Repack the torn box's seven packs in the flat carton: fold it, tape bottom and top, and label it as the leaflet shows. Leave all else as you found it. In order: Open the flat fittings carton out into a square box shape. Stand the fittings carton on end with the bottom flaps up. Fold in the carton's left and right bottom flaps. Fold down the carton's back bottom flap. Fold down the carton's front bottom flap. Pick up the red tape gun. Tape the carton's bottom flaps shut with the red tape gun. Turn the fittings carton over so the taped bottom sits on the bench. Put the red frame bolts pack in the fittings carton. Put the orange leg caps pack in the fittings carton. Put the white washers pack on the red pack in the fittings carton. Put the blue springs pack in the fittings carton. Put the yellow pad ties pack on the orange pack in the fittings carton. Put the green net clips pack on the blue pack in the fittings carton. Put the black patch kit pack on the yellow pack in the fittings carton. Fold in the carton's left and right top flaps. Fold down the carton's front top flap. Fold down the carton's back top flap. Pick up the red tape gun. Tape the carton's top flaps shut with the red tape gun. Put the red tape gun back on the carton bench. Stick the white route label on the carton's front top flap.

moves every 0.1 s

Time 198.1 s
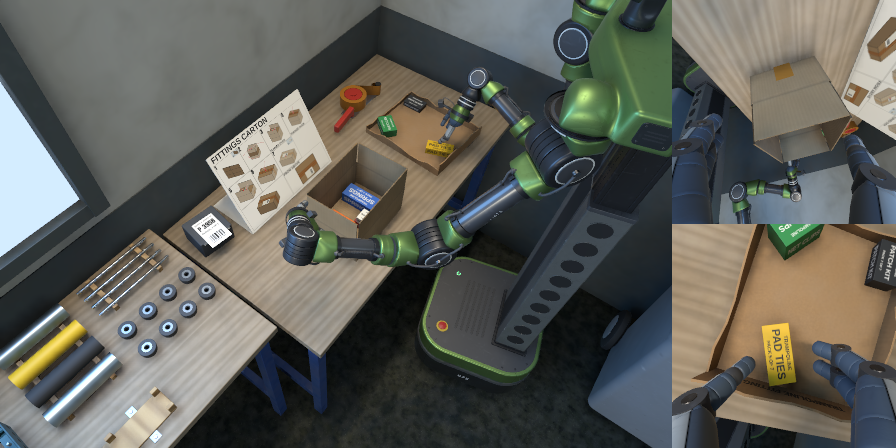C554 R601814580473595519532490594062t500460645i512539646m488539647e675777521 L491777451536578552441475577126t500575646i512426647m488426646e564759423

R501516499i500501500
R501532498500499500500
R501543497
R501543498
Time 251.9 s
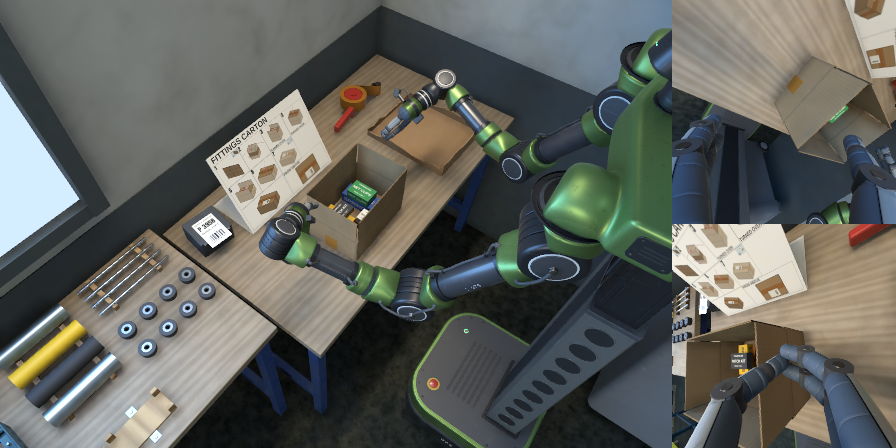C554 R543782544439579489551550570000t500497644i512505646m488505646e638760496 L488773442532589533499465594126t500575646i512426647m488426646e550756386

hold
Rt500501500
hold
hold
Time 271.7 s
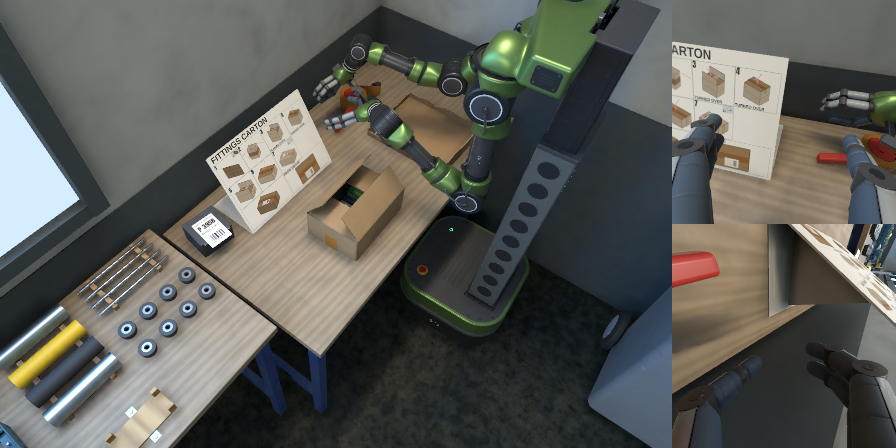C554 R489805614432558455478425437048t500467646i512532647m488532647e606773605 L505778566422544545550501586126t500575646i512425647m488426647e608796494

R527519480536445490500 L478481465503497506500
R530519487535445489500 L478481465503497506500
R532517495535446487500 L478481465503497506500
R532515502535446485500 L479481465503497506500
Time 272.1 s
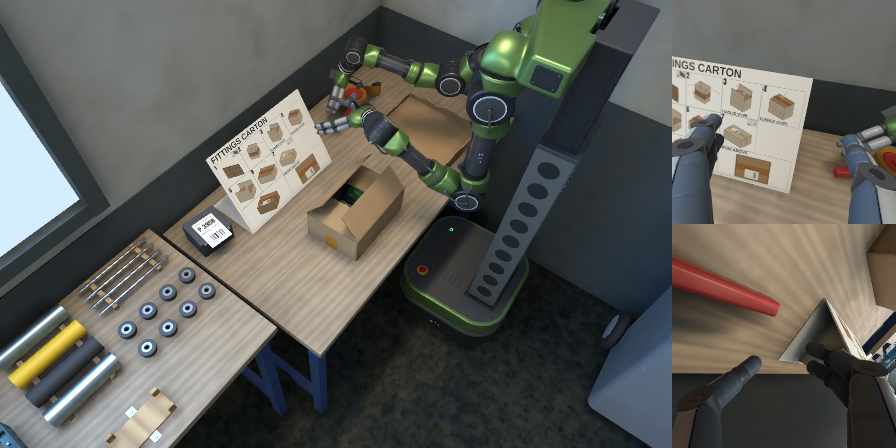C554 R497811609464579451512452413048t500467646i512532647m488532647e603771602 L499773556419539544548501588126t500575646i512425647m488426647e607796496

R532511511534446483500 L479481466503498506500
R531507517534446481500 L480482467503498506500
R529501524533447479500 L480482468504498505500
R526496527532449478500 L481483469503498505500
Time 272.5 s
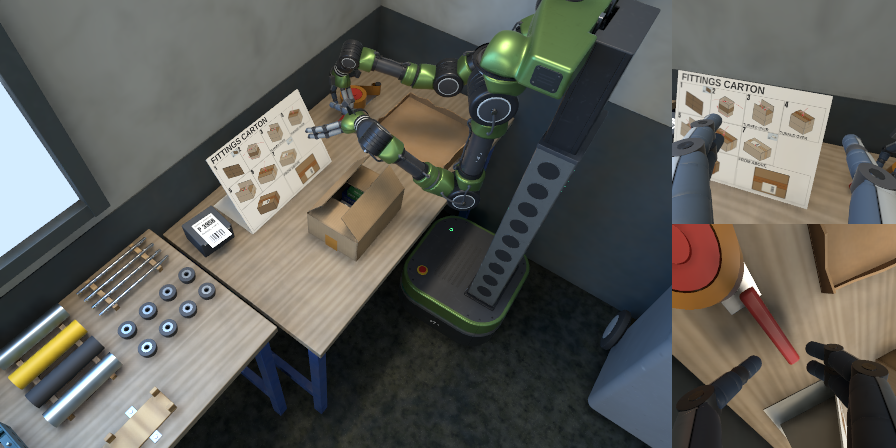C554 R509815615509598480561479424048t500467646i512532647m488532647e600768599 L491766544416531544546500589126t500575646i512425647m488426647e603796498

R521491529530454479500 L485486474503498504500
R516490527526461481500 L488489480502498504500
R510499521519471485500 L492491485
R507509514512482490500 L494492488501499502500
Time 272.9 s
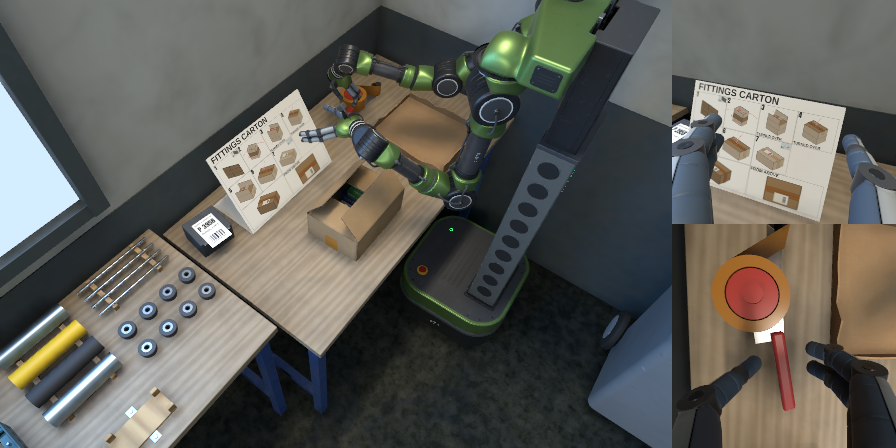C554 R514813623528595512583482447048t500467646i512532647m488532647e598767596 L487763538414527543545500589126t500575646i512425647m488426647e599796498

R504512508506490495500 L496494492
R503508504503496498500
hold
hold
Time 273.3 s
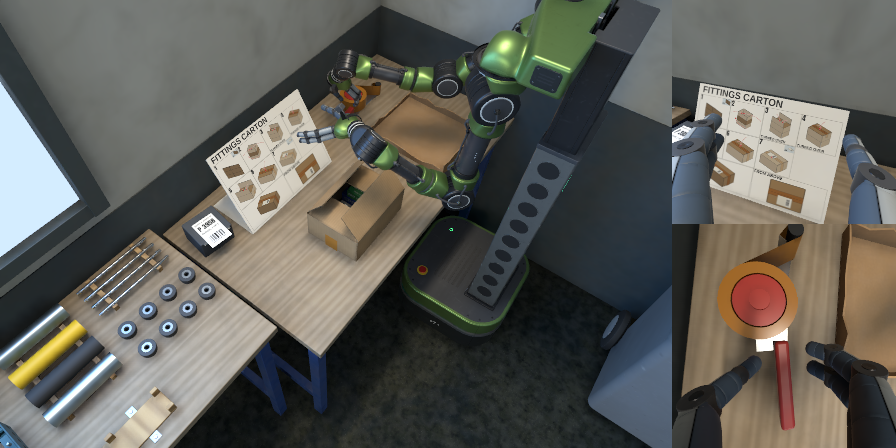C554 R515816626532593520586481453048t500467646i512532647m488532647e598767596 L486762536414526543544500590126t500575646i512425647m488426647e597796498

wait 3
L502499501
R502499501 L503499502
hold
hold
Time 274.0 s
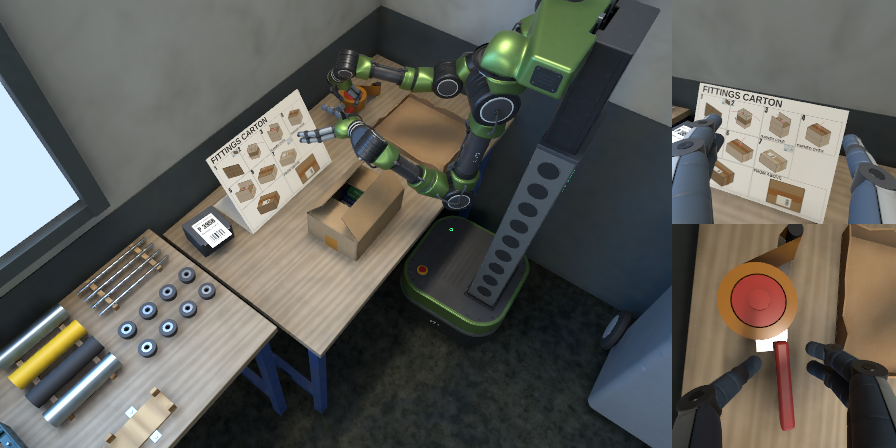C554 R515816626532593520586481453048t500467646i512532647m488532647e598767596 L486762537414527543544500590126t500575646i512425647m488426647e598796498

hold
hold
R503512498t500504500i500495500m500496500
R504525496500501500500t500505500m500495500
R505534495t500505500i500494500m500495500
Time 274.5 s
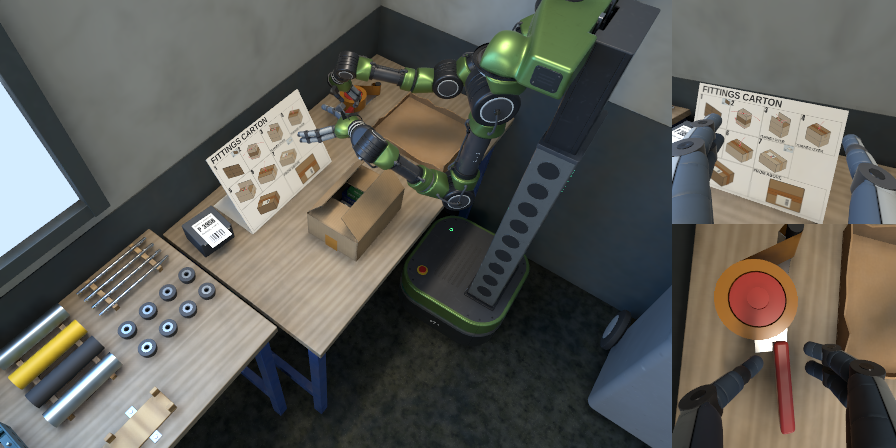C554 R515819625532593520586481452042t500470646i512528647m488529647e598768595 L486762537414527543544500590126t500575646i512425647m488426647e598796498

R504534496t500503499i500498499m500498499
R503530498t500510497i500492498m500493498
R503524499t500503499i500497499m500498499
R502515500t500507499i500494499m500495499
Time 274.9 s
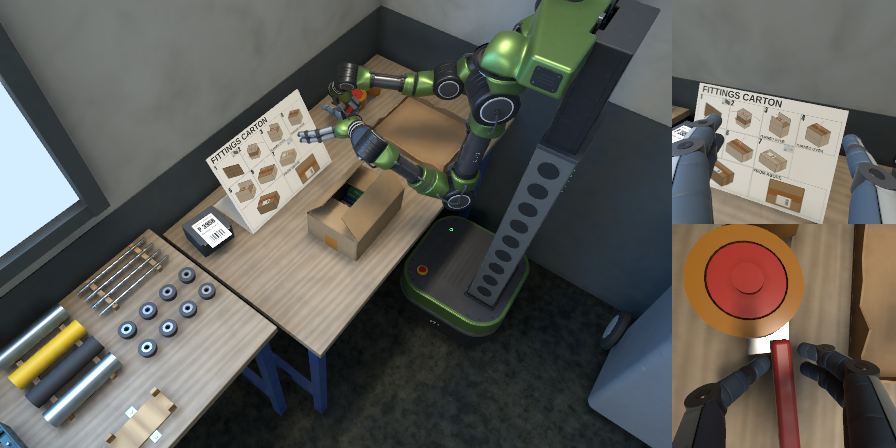C554 R516829624532593520585481452029t500477644i512522646m488524645e599768595 L486762537414527543544500590126t500575646i512425647m488426647e598796498

Rt500497502i500503501m500501501
hold
hold
hold
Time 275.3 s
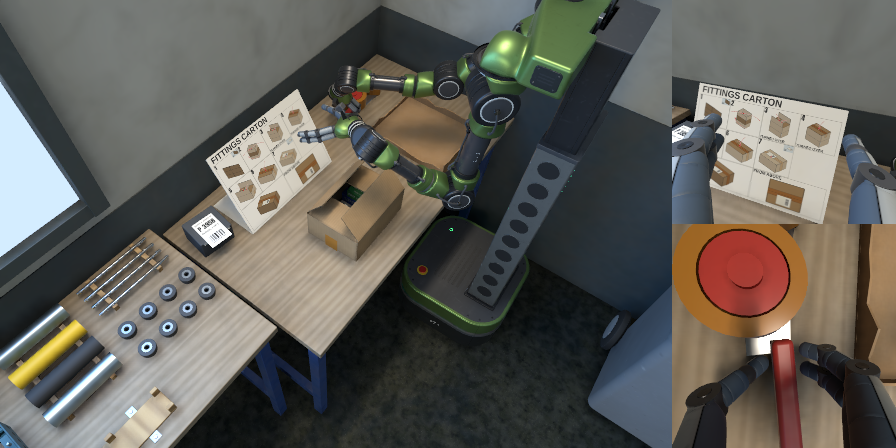C554 R516831624532593520585481452033t500474646i512525646m488524646e599768595 L486762537414526543544500590126t500575646i512425647m488426647e598796498

Rt500505500i500496500m500496500
hold
Rt500506500i500495500m500496500
Rt500505500i500495500m500496500
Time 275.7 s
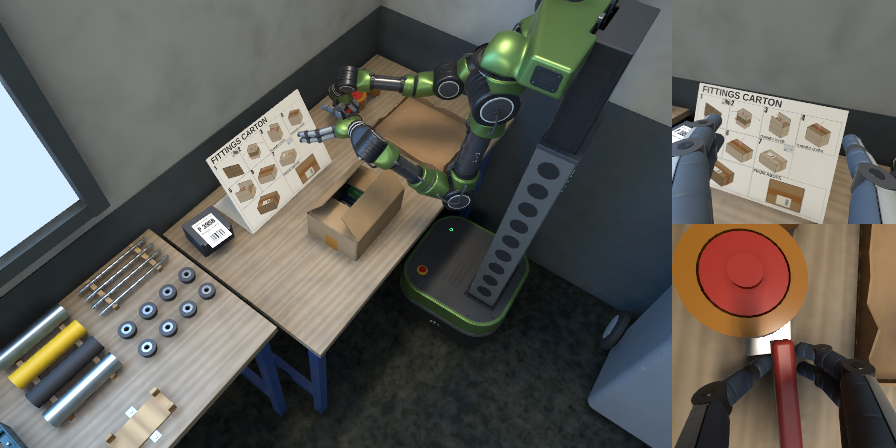C554 R516831624532593520585481452023t500480646i512520646m488520646e599768595 L486762537414527543544500590126t500575646i512425647m488426647e598796498

Rt500500499i500495500m500496500
Ri500495500m500496500
Rt500499500i500501500m500496501
Rm500496500
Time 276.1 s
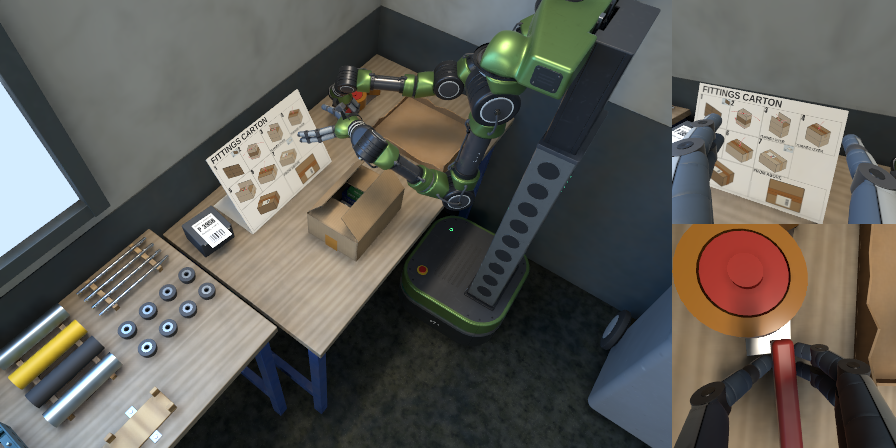C554 R516831624532593520585481452021t500479645i512518647m488517647e599768595 L486762537414526543544500590126t500575646i512425647m488426647e598796498

Rt500499500m500495500
Rt500505498i500495498m500496498
Rt500517493i500486495m500488495
Rt500526488i500479492m500481492
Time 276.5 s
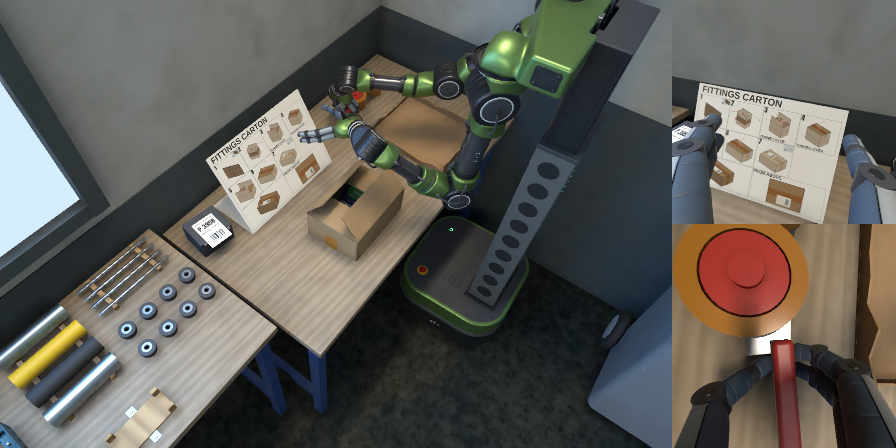C554 R516831624532593520585481452018t500480645i512516646m488514646e599768595 L486762537414527543544500590126t500575646i512425647m488426647e598796498

Rt500527486i500479491m500479490
Rt500526487
R498491503496505503500i500479491m500478490
R493477507490514507500
R489464511484523512500
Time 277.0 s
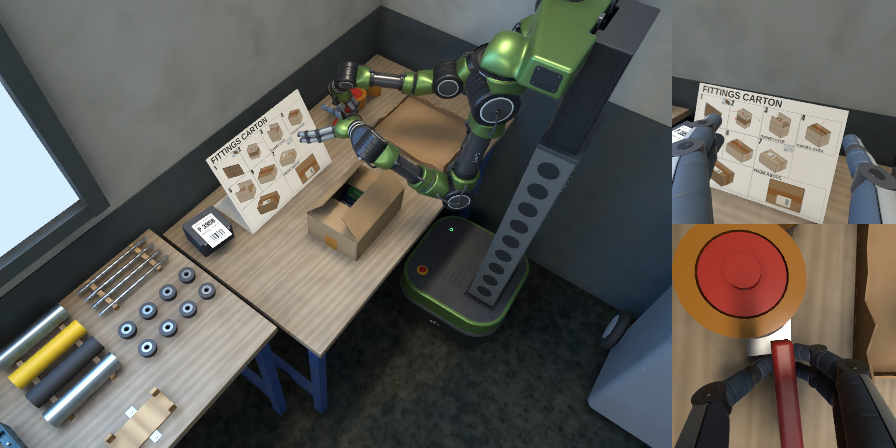C554 R515829625531594515584481449016t500482644i512515645m488514646e599768596 L486762537414526543544500590126t500575646i512425647m488426647e598796498

R487456514481528516500
R489453517481530519500
R491453518482531520500
R495455519484531522500
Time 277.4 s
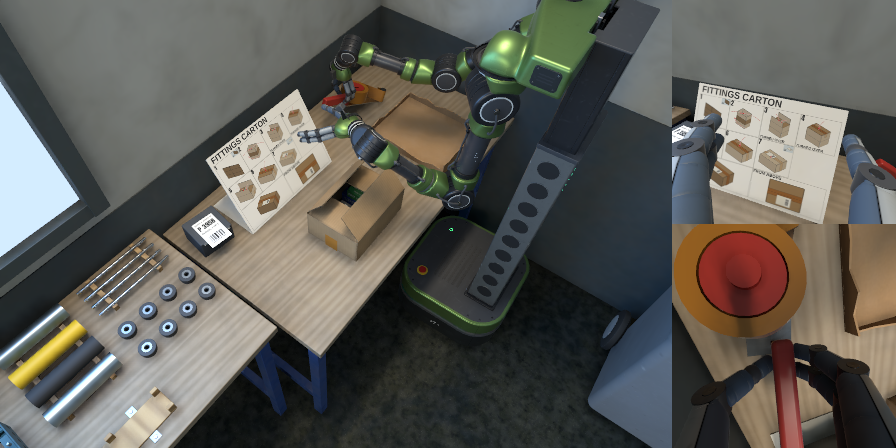C554 R510814629510598485565482426016t500482644i512515645m488514646e599767603 L486762537414527543544500590126t500575646i512425647m488426647e598796498

R498457519486531523500
R501459519488531524500 L501499500
R504462519490531524500
R507464518492531525500
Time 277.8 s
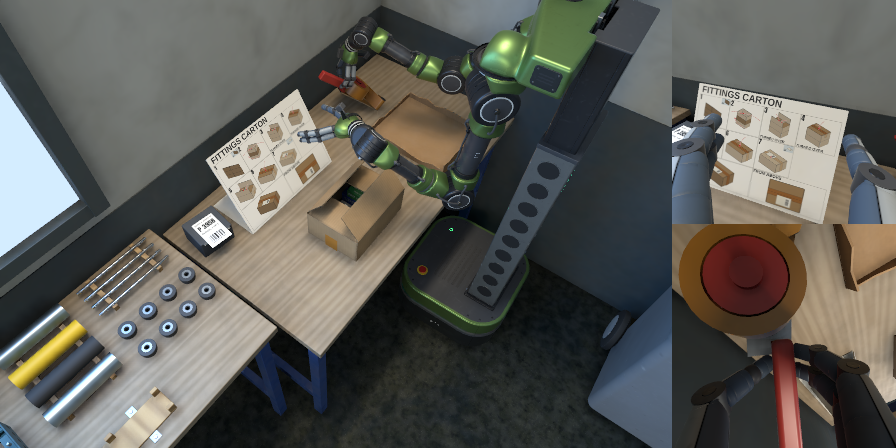C554 R509803634482595474545485412016t500482644i512515645m488514646e606772607 L486762537414526543544500590126t500575646i512425647m488426647e598796498

R509466516494531526500
R512469514497531527500
R514471512499531527500
R515474509501531527500
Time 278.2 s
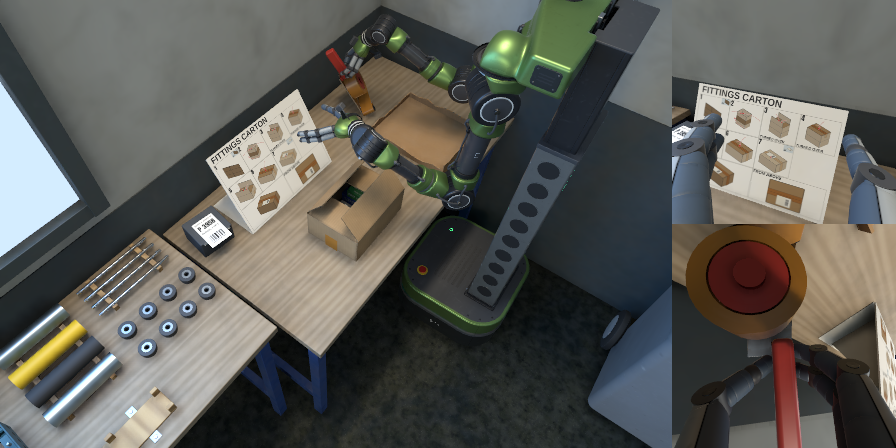C554 R511792640444581484513489401016t500482644i512516646m488514646e617781605 L486762537414526543544500590126t500575646i512425647m488426647e598796498

R516476506503531526500
R517479503506531526500
R517482500508531525500
R517486497510531525500
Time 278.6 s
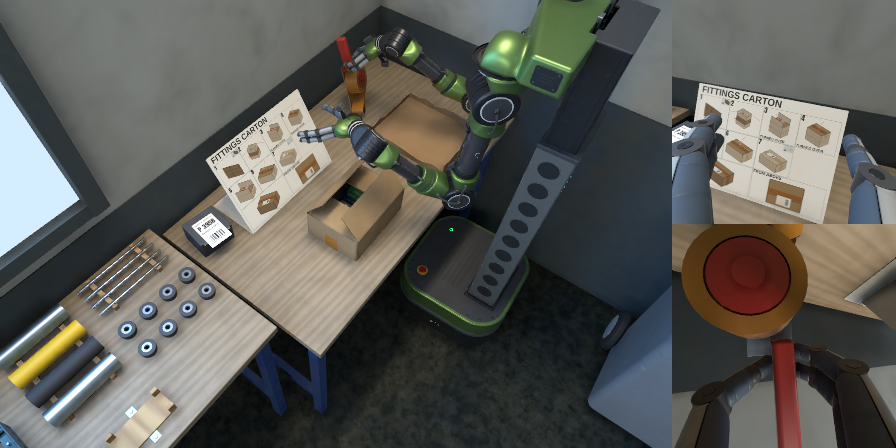C554 R516786642423562511481494402016t500482644i512516646m488514646e629788598 L486762537414526543544500590126t500575646i512425647m488426647e598796498

R515488495512531524500
R513490494511525520500
R508492496508517513500
R505495498
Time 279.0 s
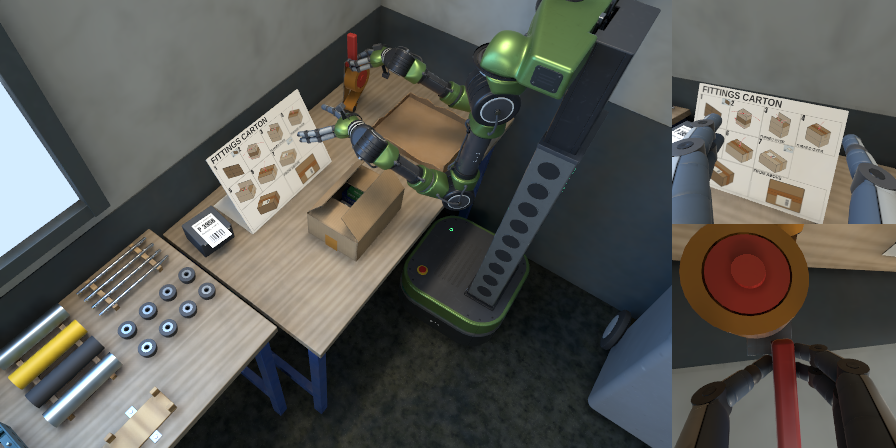C554 R519783641418543537457498410016t500482644i512516646m488514646e636791592 L486762537414526543544500590126t500575646i512425647m488426647e598796498

hold
hold
hold
R502493499 L512504523498504500500t500496500i500505500m500504500
